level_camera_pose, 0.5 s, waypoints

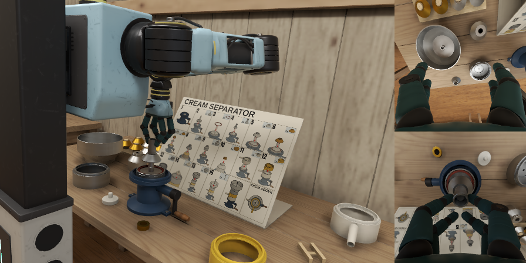R -106 252 923, -1 100 0, -78 -1 62, 21, tips 19 -18 131, 19 20 131, -19 10 128, -19 -11 129. L -346 171 1235, 0 100 0, 68 0 -74, 112, tips 19 66 131, 19 -66 131, -19 -66 131, -19 66 131. Base. Camera 473, 2 22 97, 100 -9 0
R473563481499600500422499562021t500500500i500500500m500500500r500500500 L413543559500600500568500426112t500500500i500500500m500500500r500500500 B500500500

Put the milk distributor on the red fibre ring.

R474573481499600500422499562006t500507498i500487495m500498500r500503499 L413543559500600501568500426112
